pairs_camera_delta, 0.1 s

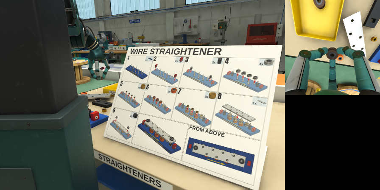R -233 -98 1061, 4 96 28, -81 20 -55, 28, tips 0 -23 152, 19 11 151, -20 11 152. Base. Camera 295, -5 -96 -28

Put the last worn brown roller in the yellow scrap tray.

position x=+0 y=+0 z=+0 rotation rx=+0.0 ry=+0.0 rz=+0.2 grip=-15 thumb thumb_x=+0 thumb_y=+14 thumb_z=-6 index index_x=-16 index_y=-9 index_z=-9 middle middle_x=+18 middle_y=-11 middle_z=-10 | base forward=+3 left=+0 turn_left=-5.4
